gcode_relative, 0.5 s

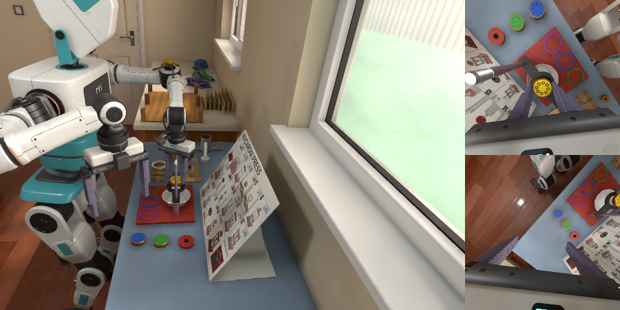R 340 -390 267, 0 0 -100, 73 69 0, 128. L 432 -68 129, 0 0 -100, -94 35 0, 50. Base. Camera 596 -1013 786, 4 87 -49, 100 1 9

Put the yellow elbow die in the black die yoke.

T2 G91 G1 X-0.7 Y-0.2 Z-12.5 A0.0 B0.0 C0.0 S39.7
